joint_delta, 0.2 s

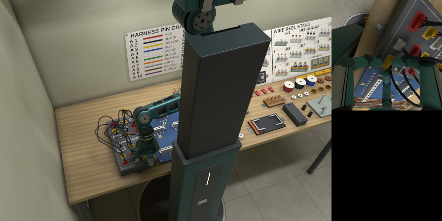R joints -93 -18 103 30 -83 91, 41 184 836, 17 -1 -99, 98 -3 17, 23, tips 0 -19 137, 17 10 136, -17 10 136. Torso joints 836. Base. Camera -630 386 1924, 61 -26 -75, -38 -93 2

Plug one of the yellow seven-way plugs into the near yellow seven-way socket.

R500502485501511494499i500500501m501500501
